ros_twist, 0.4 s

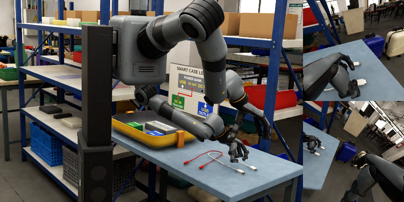R 389 -293 261, 0 0 -100, 100 0 0, 96, tips 17 -13 122, 29 106 123, 6 107 125, -18 107 121. L 529 -42 45, 13 -40 -91, -90 -43 7, 16, tips 17 -24 107, 26 -68 109, 6 -44 75, -13 -40 66. Base. Camera -326 -1365 651, 30 93 -22, 95 -30 4

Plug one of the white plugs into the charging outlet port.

right_twist: {linear: {x: 0.000, y: 0.000, z: 0.000}, angular: {x: 0.00, y: 0.00, z: 0.00}}
right_gripper: {position: 0.096}
right_thumb: {thumb_x: 0.000, thumb_y: 0.000, thumb_z: 0.000}
right_index: {index_x: 0.000, index_y: 0.000, index_z: 0.000}
right_middle: {middle_x: 0.000, middle_y: 0.000, middle_z: 0.000}
right_ring: {ring_x: 0.000, ring_y: 0.000, ring_z: 0.000}
left_twist: {linear: {x: -0.007, y: -0.033, z: -0.082}, angular: {x: -0.07, y: -0.02, z: 0.07}}
left_gripper: {position: 0.019}
left_thumb: {thumb_x: 0.000, thumb_y: 0.000, thumb_z: 0.000}
left_index: {index_x: 0.000, index_y: 0.000, index_z: 0.000}
left_middle: {middle_x: 0.000, middle_y: 0.000, middle_z: 0.000}
left_ring: {ring_x: 0.000, ring_y: 0.000, ring_z: 0.000}
cmd_vel: {linear: {x: 0.000, y: 0.000}, angular: {z: 0.000}}
